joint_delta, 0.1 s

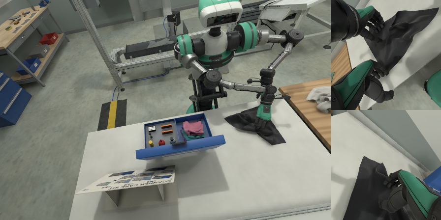R joints 77 -23 -91 48 -148 90 -85, 520 180 888, 5 -9 -99, 93 -36 8, 43, tips 15 18 124, 21 76 125, 4 76 125, -13 77 121, -28 79 109. L joints 46 82 -61 137 51 -73 54, 342 259 885, -28 11 -95, -96 5 28, 50, tips 15 -14 124, 21 -79 125, 4 -79 126, -13 -80 122, -27 -82 109. Torso joints 281. Base. Camera 974 -364 1781, -62 -4 -78, 12 98 -14

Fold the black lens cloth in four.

R509512482520514488512499t500500500i500501500m500499500r500500500l500501500 L500498499497501498499502t500500500i500496500m500501500r500500500l500499500 B500500500
